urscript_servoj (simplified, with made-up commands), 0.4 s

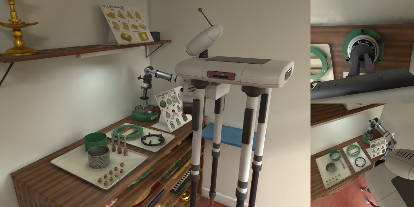R joints 66 97 -78 78 -86 90 -1, 814 -252 1057, 21 4 -98, 26 -97 1, 15. Torso joints 665. Base. Camera -401 1225 1613, 57 -76 -31, -80 -59 -2
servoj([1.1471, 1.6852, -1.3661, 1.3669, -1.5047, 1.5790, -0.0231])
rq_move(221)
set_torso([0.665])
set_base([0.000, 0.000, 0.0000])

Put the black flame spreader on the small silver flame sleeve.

servoj([1.1551, 1.6730, -1.3727, 1.3824, -1.5154, 1.5610, -0.0183])
rq_move(198)
